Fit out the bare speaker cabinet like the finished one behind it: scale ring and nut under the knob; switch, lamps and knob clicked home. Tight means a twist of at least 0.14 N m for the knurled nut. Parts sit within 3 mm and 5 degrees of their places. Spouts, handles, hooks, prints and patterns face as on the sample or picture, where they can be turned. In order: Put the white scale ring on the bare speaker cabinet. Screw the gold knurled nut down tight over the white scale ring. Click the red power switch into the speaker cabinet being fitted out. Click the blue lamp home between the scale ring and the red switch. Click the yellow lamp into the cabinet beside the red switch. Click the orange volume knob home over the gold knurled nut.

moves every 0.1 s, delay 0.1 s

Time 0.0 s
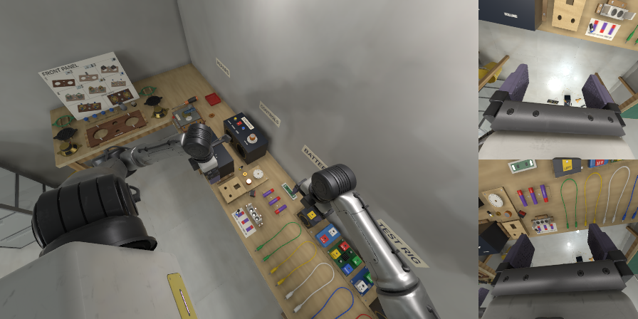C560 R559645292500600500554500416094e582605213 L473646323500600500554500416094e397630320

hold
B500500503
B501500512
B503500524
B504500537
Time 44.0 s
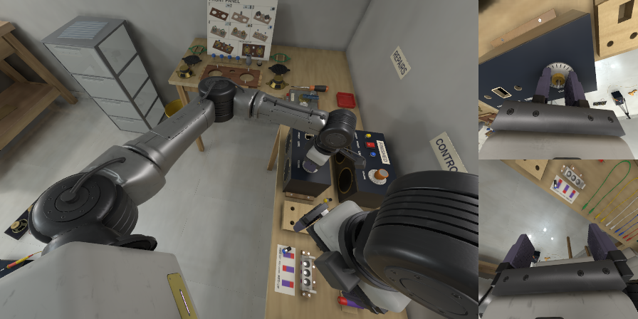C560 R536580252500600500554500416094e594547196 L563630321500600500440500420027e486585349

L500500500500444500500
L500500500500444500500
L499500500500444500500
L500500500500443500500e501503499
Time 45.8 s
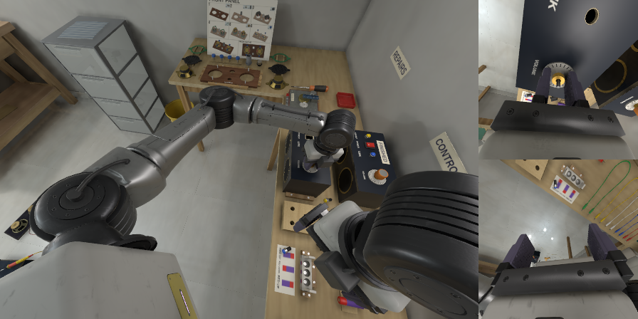C560 R536580252500600500554500416094e594547196 L563631320500600500600500505026e486591347

hold
hold
L500500500500506500500
L500500500500517500500
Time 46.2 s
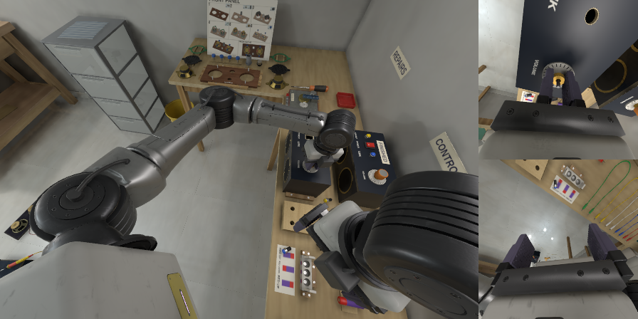C560 R536580252500600500554500416094e594547196 L563631320500600500600500504019e486591347

L500500500500531500500
L500500500500545500500e500493502
L500500500500553500500
L500500500500556500500
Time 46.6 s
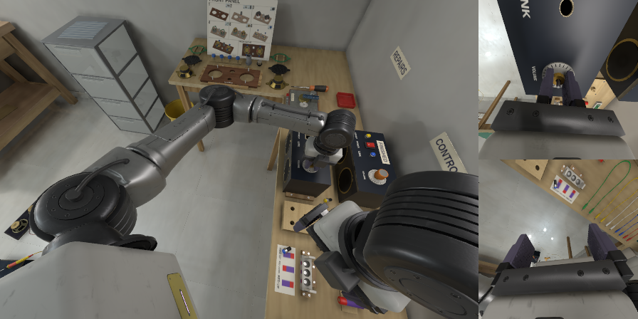C560 R536580252500600500554500416094e594547196 L563630320500600500593500464019e486590348

L500500500500557500500
L500500500500557500500e501493501
L500500500500556500500
L501500500500556500500
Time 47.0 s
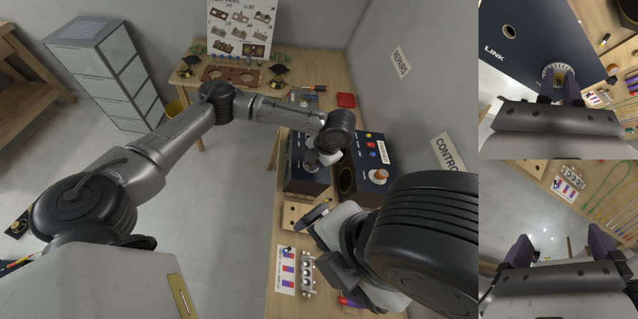C560 R536580252500600500554500416094e594546196 L563630320500600500538500408019e486588348

L501500500500557500500
L501500500500557500500
L501500500500557500500e500494501
L501500500500557500500
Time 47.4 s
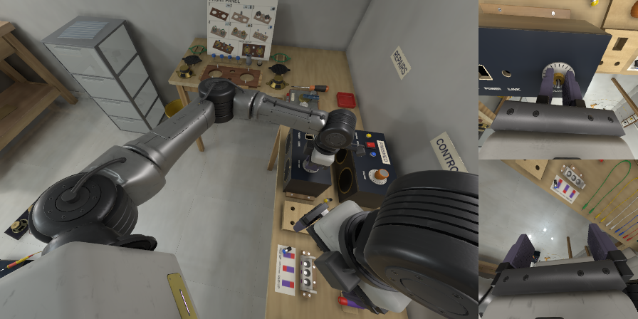C560 R536580252500600500554500416094e594546196 L563630320500600500460500408019e486586348

L501500500500557500500
L501500500500557500500
L501500499500556500500e500493501
L501500499500556500500
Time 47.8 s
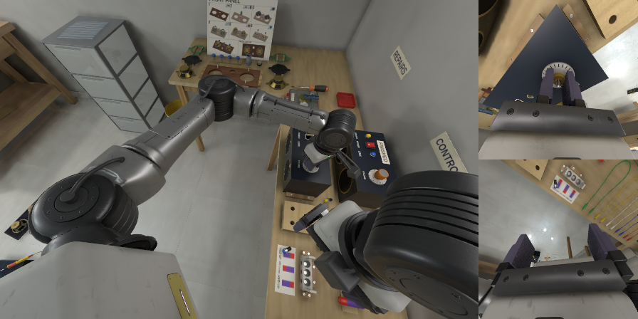C560 R536580252500600500554500416094e594546196 L563631321500600500406500467019e486584349

L501500499500556500500
L501500499500557500500
L500500499500557500500
L500500499500557500500e499496501
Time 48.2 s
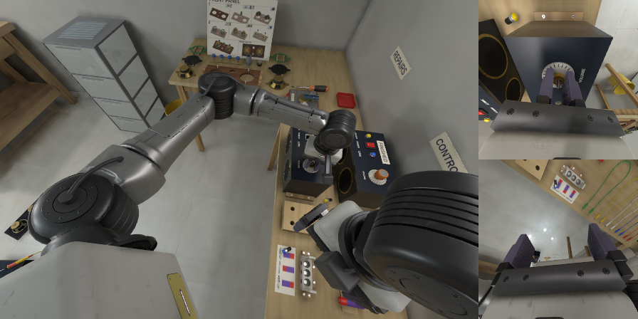C560 R536580252500600500554500416094e594547196 L563631321500600501411500545019e487582349

L500500499500556500500
L500500499500557500500
L500500499500554500500
L500500499500550501500e501495500
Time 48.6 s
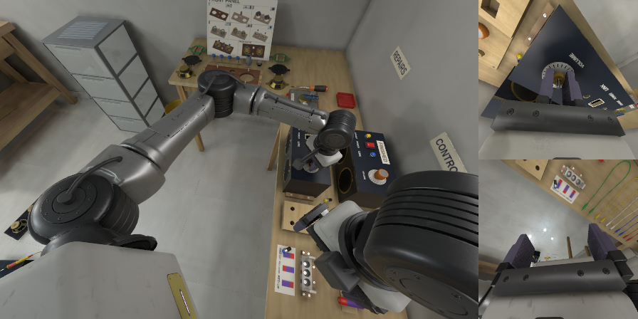C560 R536580252500600500554500416094e594547196 L563631320500600501472499596019e486581349

L500500499500537501500
L500500499500518500500
L500500500500505500500
hold
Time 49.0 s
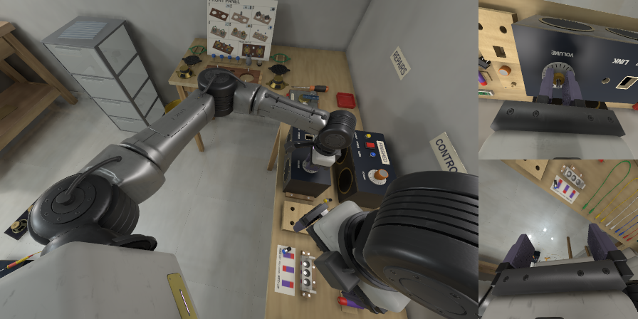C560 R536580252500600500554500416094e594547196 L563631320500600500523499597019e487580349

hold
L500500500500499500510
L500500500500499500509
L500500500500500500500
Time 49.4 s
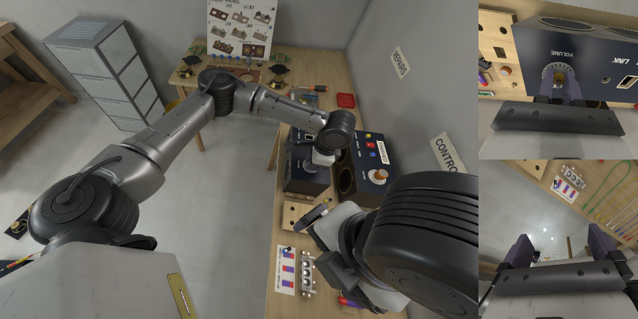C560 R536580252500600500554500416094e594547196 L563631320500600500524500597019e487580349

hold
L500500500500494500500
L500500500500483500500
L500500500500469500500
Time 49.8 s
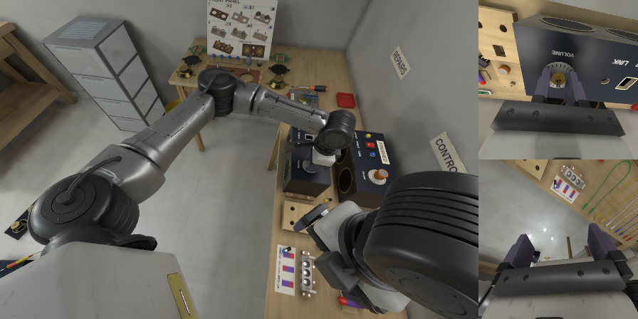C560 R536580252500600500554500416094e594547196 L563631320500600500518500598028e487580349

L500500500500455500500
L500500500500447500500e500501500
L500500500500444500500
L500500500500443500500
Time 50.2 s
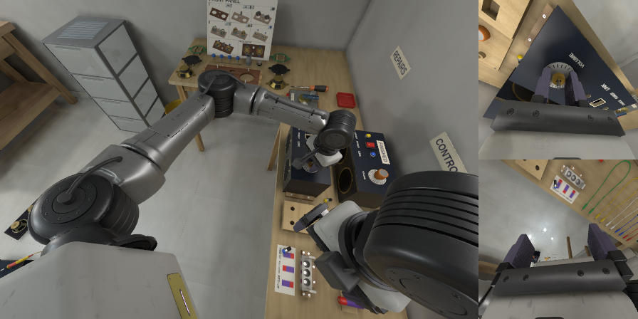C560 R536580252500600500554500416094e594546196 L563631320500600501455499589028e487581349

L500500500500443500500
L500500500500443500500e499502500
L500500500501443500500
L500500500501443500500
